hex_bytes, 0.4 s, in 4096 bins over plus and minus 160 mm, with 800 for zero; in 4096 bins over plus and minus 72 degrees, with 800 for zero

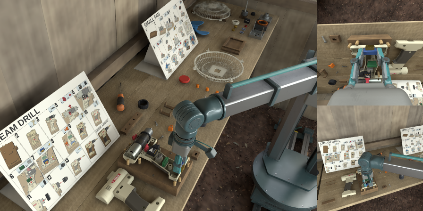R 114 830 622, -1 100 0, -45 0 -89, 35. Base. Camera 920, 3 67 74, 100 -5 0

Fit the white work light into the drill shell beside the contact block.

8017FF7D08008008007AD800800800
